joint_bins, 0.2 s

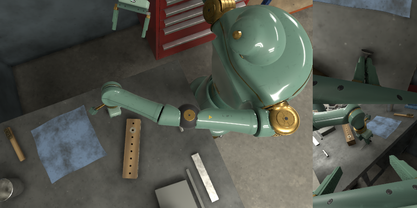R joints 42 104 -11 123 -57 50 -50, 496 -291 226, 51 66 -55, 81 -59 4, 110. L joints 105 -19 -86 25 -134 96 16, 688 -70 16, 22 -1 -98, 0 -100 1, 4. Torso joints 160. Camera 571 200 976, -9 -22 -97, -93 36 0

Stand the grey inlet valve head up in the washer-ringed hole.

128 128 128 128 128 128 128 255 128 126 128 125 128 128 126 0 128
